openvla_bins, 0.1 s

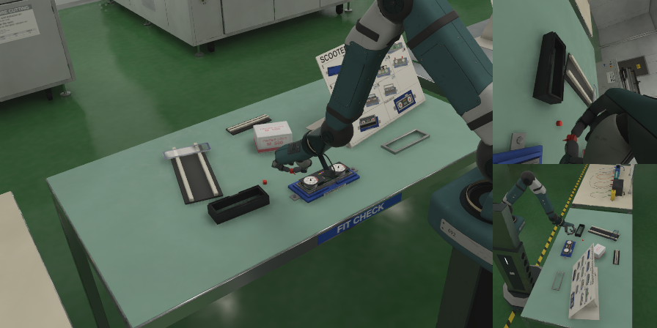R 121 18 1381, 12 44 89, -98 -10 19, 1, tips 18 34 106, 18 57 108, 6 43 68. Base. Camera 871, -7 -83 -56

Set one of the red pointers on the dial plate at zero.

139 128 134 128 132 132 0 128 128 128 128 128 128 128 128 128 128 128 128
